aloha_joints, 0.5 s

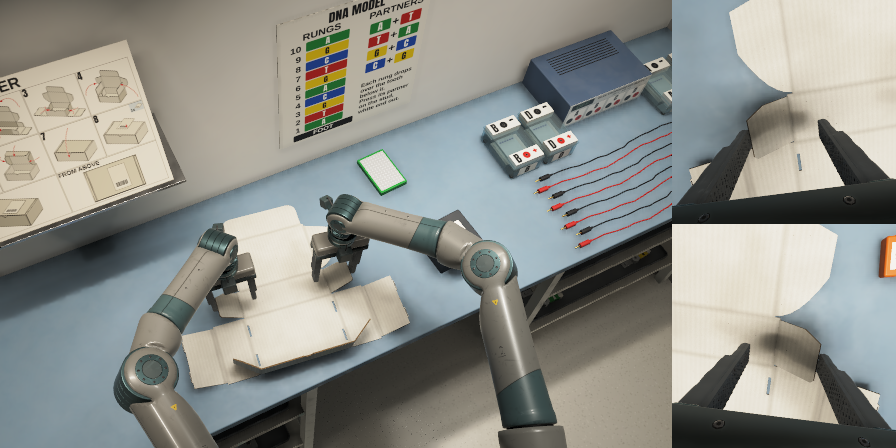R joints 103 14 -117 65 115 -72 45, 744 -88 56, 0 6 -100, -1 -100 -6, 85. L joints 101 23 -113 68 110 -74 40, 745 167 56, 0 -6 -100, -1 -100 6, 85. Torso joints 621. Base. Camera -51 261 1685, 48 -21 -85, -32 -94 5
[1.770, 0.396, -1.977, 1.188, 1.917, -1.297, 0.703, 0.66, 1.793, 0.243, -2.041, 1.130, 1.999, -1.255, 0.781, 0.66, 0.621, 0.000, 0.000, 0.000]

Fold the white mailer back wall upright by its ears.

[1.760, 0.425, -1.975, 1.202, 1.909, -1.287, 0.688, 0.66, 1.789, 0.280, -2.041, 1.169, 1.982, -1.235, 0.783, 0.66, 0.621, 0.000, 0.000, 0.000]
